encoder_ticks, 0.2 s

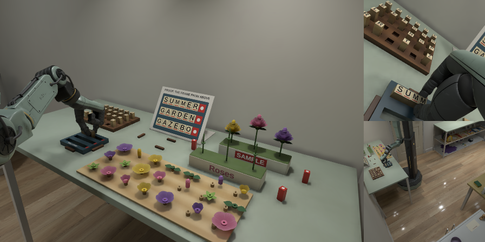R joints -81 -13 117 -25 -76 43, 213 377 42, 1 1 -100, 79 61 1, 2, tips 20 41 148, 22 70 150, 8 54 76, -13 52 67. Torso joints 693. Camera 351 -544 445, 22 90 -38, 97 -23 3
1129,1903,3381,1760,1182,2537,2,20,41,148,22,70,150,8,54,76,-13,52,67,693

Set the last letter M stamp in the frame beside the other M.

1129,1903,3379,1760,1184,2538,3,20,40,148,22,71,150,8,53,76,-13,52,67,693
